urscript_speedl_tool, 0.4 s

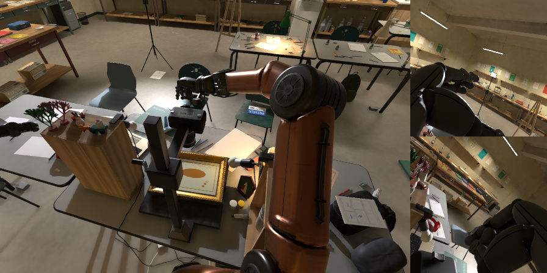R -101 428 632, -45 87 17, -66 -46 59, 0, tips 18 37 67, 15 40 105, 5 37 62, -8 34 56. L -268 157 216, 54 10 83, 76 38 -54, 81, tips 13 10 103, 18 -89 104, 3 -89 105, -11 -90 102. Camera 1892, 0 71 70, 100 0 0

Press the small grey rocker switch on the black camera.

speedl(in_tool([0.010, 0.026, 0.082, 0.12, -0.24, -0.27]), a=5) # right
rq_move(255) # right
set_thumb([0.000, 0.000, 0.000]) # right
set_index([0.000, 0.000, 0.000]) # right
set_middle([0.000, 0.000, 0.000]) # right
set_ring([0.000, 0.000, 0.000]) # right
speedl(in_tool([0.000, 0.000, 0.000, 0.00, 0.00, 0.00]), a=5) # left
rq_move(0) # left
set_thumb([0.000, 0.000, 0.000]) # left
set_index([0.000, 0.000, 0.000]) # left
set_middle([0.000, 0.000, 0.000]) # left
set_ring([0.000, 0.000, 0.000]) # left
